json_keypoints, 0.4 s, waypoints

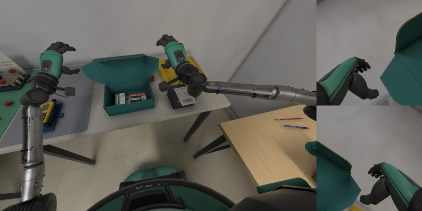R 570 -102 231, 83 24 -51, 50 13 86, 70, tips 15 4 125, 21 89 125, 4 89 125, -12 90 122, -26 88 109. L 621 279 204, 86 -17 -48, -47 9 -88, 69, tips 15 -5 125, 21 -89 126, 4 -89 125, -12 -90 122, -27 -92 108. Base. Head -9 47. Camera 136 -13 474, 57 -11 -81, -16 -99 2
{"right": {"points": [470.6, -130.8, 292.5, 547.3, -107.7, 192.5, 591.9, -96.4, 269.8], "thumb": [14.7, 4.3, 124.6], "index": [21.1, 89.3, 125.3], "middle": [3.9, 89.3, 125.3], "ring": [-12.4, 90.2, 121.8], "little": [-26.5, 88.0, 109.5]}, "left": {"points": [518.2, 299.6, 261.7, 600.5, 282.6, 165.1, 642.5, 274.8, 243.4], "thumb": [14.9, -4.7, 124.5], "index": [21.0, -88.6, 125.8], "middle": [4.1, -89.0, 125.3], "ring": [-12.4, -89.9, 121.6], "little": [-27.2, -92.0, 108.1]}, "base": [0.0, 0.0, 0.000], "head": [-0.159, 0.814]}

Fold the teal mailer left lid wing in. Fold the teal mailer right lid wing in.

{"right": {"points": [551.3, -152.6, 266.8, 630.6, -122.5, 170.7, 670.4, -108.3, 250.2], "index": [21.1, 89.5, 125.3], "middle": [3.9, 89.5, 125.3], "ring": [-12.1, 90.1, 121.8], "little": [-27.6, 91.1, 108.7]}, "left": {"points": [518.7, 300.1, 261.6, 600.9, 283.2, 164.9, 643.0, 275.4, 243.4], "thumb": [15.2, -4.2, 124.6], "index": [20.9, -88.7, 125.8], "middle": [4.1, -88.4, 125.3], "ring": [-12.5, -89.6, 121.6], "little": [-27.1, -91.8, 108.0]}, "base": [-0.1, 0.0, 0.000]}
